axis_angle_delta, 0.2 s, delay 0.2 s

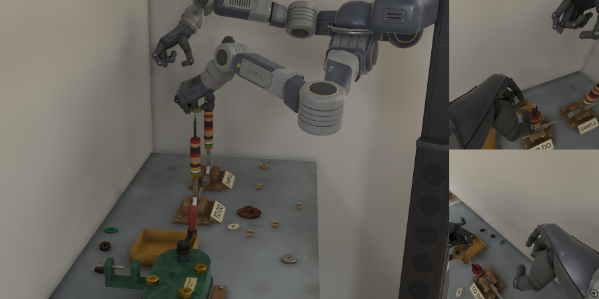R 605 226 396, -37 34 -87, 69 73 0, 24, tips 16 20 107, 17 74 107, 7 44 74, -10 40 66, -21 39 59. L 464 329 318, 19 -46 -87, -93 -37 0, 13, tips 17 -27 107, 17 -65 108, 7 -45 63, -10 -43 56, -22 -42 51. Base. Camera -416 1642 782, 48 -81 -34, -85 -52 1

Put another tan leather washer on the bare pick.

right position: 0.0 0.0 0.0; gripper: 2.4; thumb: 0.1 0.0 0.0; index: 0.0 0.0 0.0; middle: 0.0 0.0 0.0; ring: 0.0 0.0 0.0; little: -0.1 0.0 0.0
left position: 0.1 0.7 -0.1; rotation: 0.99 0.13 0.02 0.1; gripper: 0.0; thumb: 0.0 -0.6 -0.3; index: 0.1 0.8 -0.3; middle: 0.0 0.0 0.0; ring: 0.0 0.0 0.0; little: 0.0 0.0 0.0
base: 0.0 0.0 0.0
